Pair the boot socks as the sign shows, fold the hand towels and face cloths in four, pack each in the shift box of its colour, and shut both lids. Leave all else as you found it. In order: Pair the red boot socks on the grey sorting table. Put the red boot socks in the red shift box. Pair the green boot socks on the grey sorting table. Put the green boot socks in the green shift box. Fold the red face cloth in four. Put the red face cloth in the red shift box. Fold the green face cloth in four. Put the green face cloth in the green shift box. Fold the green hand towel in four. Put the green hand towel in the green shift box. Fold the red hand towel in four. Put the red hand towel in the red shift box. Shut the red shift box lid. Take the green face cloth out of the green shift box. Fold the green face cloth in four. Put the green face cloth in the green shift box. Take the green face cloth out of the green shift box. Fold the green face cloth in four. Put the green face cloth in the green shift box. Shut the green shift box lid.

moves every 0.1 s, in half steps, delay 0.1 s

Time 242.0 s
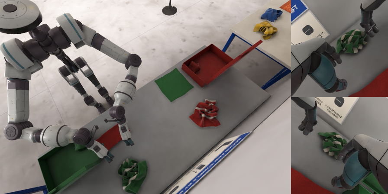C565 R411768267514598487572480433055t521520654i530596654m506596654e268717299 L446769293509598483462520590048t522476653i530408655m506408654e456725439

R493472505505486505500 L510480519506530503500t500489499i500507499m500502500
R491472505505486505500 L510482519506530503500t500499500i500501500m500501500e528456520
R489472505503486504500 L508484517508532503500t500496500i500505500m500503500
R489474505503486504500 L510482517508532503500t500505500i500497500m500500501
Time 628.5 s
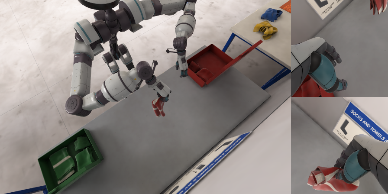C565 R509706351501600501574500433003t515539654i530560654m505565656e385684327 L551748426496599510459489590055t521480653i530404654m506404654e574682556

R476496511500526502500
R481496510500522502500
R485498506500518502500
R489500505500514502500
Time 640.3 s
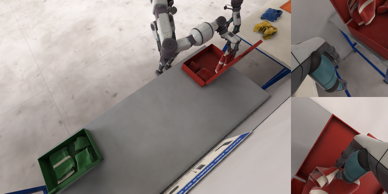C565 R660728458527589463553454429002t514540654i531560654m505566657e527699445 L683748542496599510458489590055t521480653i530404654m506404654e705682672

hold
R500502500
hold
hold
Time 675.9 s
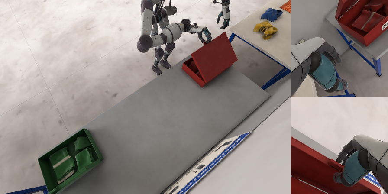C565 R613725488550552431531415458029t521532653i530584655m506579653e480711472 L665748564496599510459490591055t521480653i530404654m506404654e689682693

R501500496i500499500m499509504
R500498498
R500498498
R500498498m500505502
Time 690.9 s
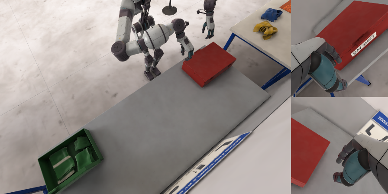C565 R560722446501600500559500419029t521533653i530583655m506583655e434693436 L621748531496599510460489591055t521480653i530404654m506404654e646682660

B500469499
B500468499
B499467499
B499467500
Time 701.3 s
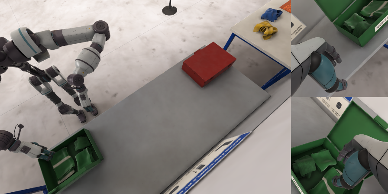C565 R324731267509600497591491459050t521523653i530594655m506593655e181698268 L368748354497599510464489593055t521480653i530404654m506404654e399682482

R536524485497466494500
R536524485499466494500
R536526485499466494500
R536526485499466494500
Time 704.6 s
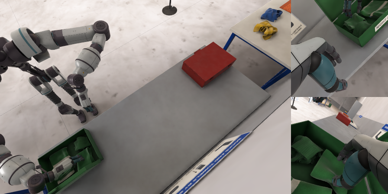C565 R353773253523596517577471556050t521523653i530594655m506593655e225720278 L368748354497599510464489593055t521480653i530404654m506404654e399682482

R500528500
R500528500
R500524500
R500518500
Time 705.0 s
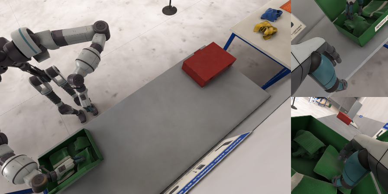C565 R353779253523596517577471557050t521523653i530594655m506593655e226723279 L368748354497599510464489593055t521480653i530404654m506404654e399682482

R500512500
R500506500
hold
hold
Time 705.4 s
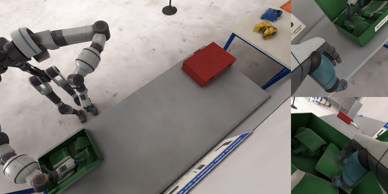C565 R353780253523596517577471556050t521523653i530594655m506593655e226723280 L368748354497599510464489593055t521480653i530404654m506404654e399682482

hold
hold
R500502500
hold
R502504500
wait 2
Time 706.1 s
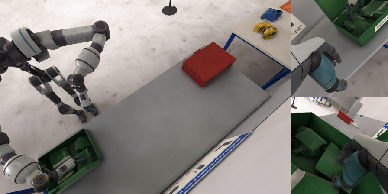C565 R353781253523596517577471556050t521523653i530594655m506593655e227724280 L368748354497599510464489593055t521480653i530404654m506404654e399682482

R500502502
hold
R500504500
hold
hold
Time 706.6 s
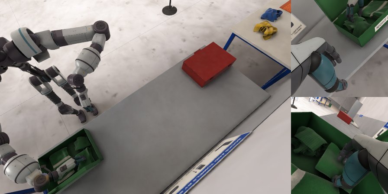C565 R353781253523596517577471557050t521523653i530594655m506593655e227724280 L368748354497599510464489593055t521480653i530404654m506404654e399682482

hold
R502502500t500505500i500495500m500496500
R504502503t500506500i500493500m500495500
Rm500495500
R505502505t500505500i500493500m500495500
Rt500505500i500493500m500495500
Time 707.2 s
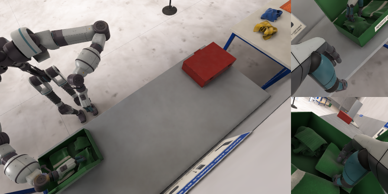C565 R353781253523596517577471556040t521527653i530587655m506589655e227724280 L368748354497599510464489593055t521480653i530404654m506404654e399682482

R506502503i500493500m500495500
R504502503t500505500i500493500m500495500
R504500503t500505500i500493500m500495500
R504502503t500506500i500493500m500494500
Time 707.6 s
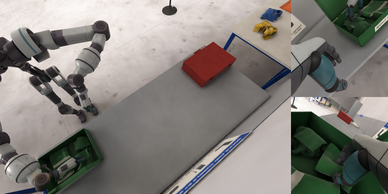C565 R354781253523596517577471556030t521530654i530579655m506583655e227724280 L368748354497599510464489593055t521480653i530404654m506404654e399682482

R506502503t500506500i500492500m500494500
R504502503t500507499i500492499m500494499
R504502503t500508499i500491499m500494499
R504502503t500503499i500491499m500494500
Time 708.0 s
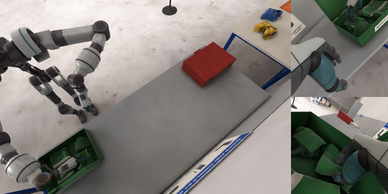C565 R355781254523596517577471556020t521534654i530572656m506576655e228724281 L368748354497599510464489593055t521480653i530404654m506404654e399682482

R503502504i500491499m500495500
R505502505i500497499m500494500
Rm500494499
Rm500494499
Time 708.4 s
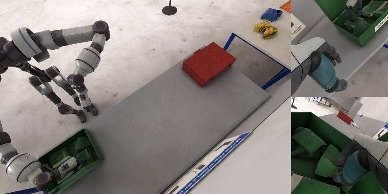C565 R356781255523596517577471556018t521531654i530567656m506571655e228724281 L368748354497599510464489593055t521480653i530404654m506404654e399682482

Rm500493499
hold
Ri500497499m500498499
Rt502518496i499490496m501495497
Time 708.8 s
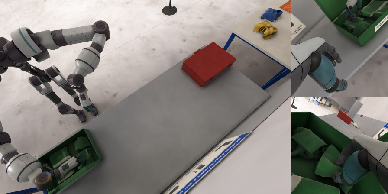C565 R356781255523596517577471557017t521531654i530568655m505567656e229724281 L368748354497599510464489593055t521480653i530404654m506404654e399682482

R502504500t503529492i499482493m501492495
Rt504538488i499477490m501488494
hold
hold
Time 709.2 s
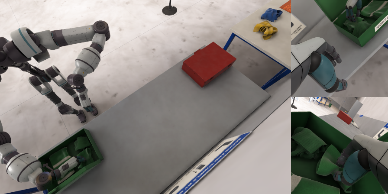C565 R356781255523596517577471557008t520536653i525565654m505566654e229724281 L368748354497599510464489593055t521480653i530404654m506404654e399682482

Ri504479491m501489495
Rt505534488i504478491
R502498500m502488495
R504492501t505535488i503477491
R506484503500500500500i503477490m501488494
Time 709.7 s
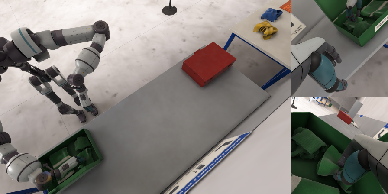C565 R356780255523596517577471557008t521536654i527564655m506565655e229724281 L368748354497599510464489593055t521480653i530404654m506404654e399682482

R505474505t504536487m500488494
R506470503500500502500i498477490m500487494
R506468503
R507468505t503537486i499476489
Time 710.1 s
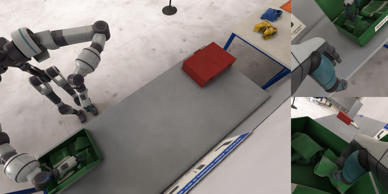C565 R357774256522596517577472557007t522536654i531563655m504564655e229722280 L368748354497599510464489593055t521480653i530404654m506404654e399682482

R507470505t503538486m503487494
R508472503
R508474503
R506478503
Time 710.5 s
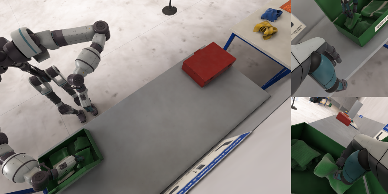C565 R359768257522596517577472557006t522536654i529563655m508563655e229719279 L368748354497599510464489593055t521480653i530404654m506404654e399682482

R504484503
R502492500
hold
R500500500
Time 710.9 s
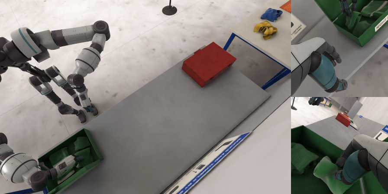C565 R359766257522596517577472557006t522536654i529563655m508563655e229719278 L368748354497599510464489593055t521480653i530404654m506404654e399682482

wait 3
R502492502e499490496
R504480503
R507468505500500498500
R507466507
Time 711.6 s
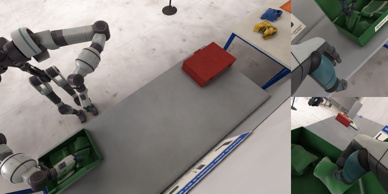C565 R360763257523596517577472557006t523536654i529563655m508563655e229717277 L368748354497599510464489593055t521480653i530404654m506404654e399682482

R511462508503500496500
R513460508
R513464510502498498500
R515464512502498498500
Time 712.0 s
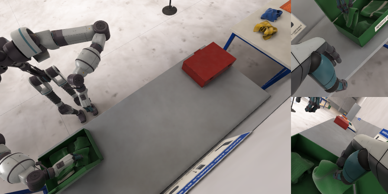C565 R362755259524595518577470557006t523536654i529563655m508563655e230714277 L368748354497599510464489593055t521480653i530404654m506404654e399682482

R516468514503500496500
R519468513e505488495
R517470512503500496500e507486495
R515474510
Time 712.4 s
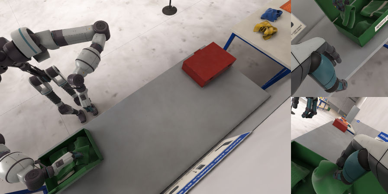C565 R366748262526595519576468557006t523536654i529563655m508563655e232712276 L368748354497599510464489593055t521480653i530404654m506404654e399682482

R513484510502500498500
R509492507
R504496503
R502496500500500498500i499476489
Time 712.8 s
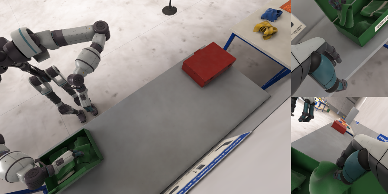C565 R368745264527594520575466556006t523536654i529563655m508563655e233711276 L368748354497599510464489593055t521480653i530404654m506404654e399682482

hold
hold
hold
hold
